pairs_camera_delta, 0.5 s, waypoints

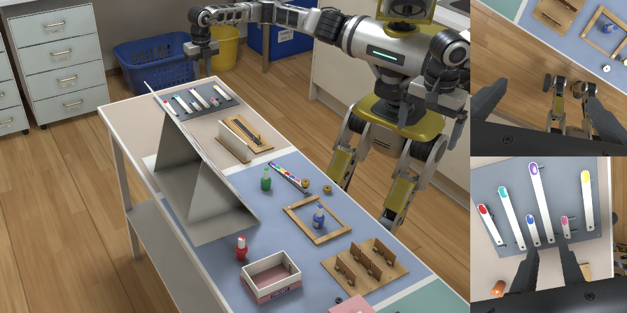R -113 -285 1742, 1 80 60, 88 -30 38, 28. L 432 -52 1134, 1 80 61, -73 -41 54, 110. Base. Camera 950, -1 -80 -61

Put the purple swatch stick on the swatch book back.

R: position x=-5 y=+57 z=+52 rotation rx=+0.0 ry=-0.1 rz=+0.0 | L: position x=+0 y=+0 z=+0
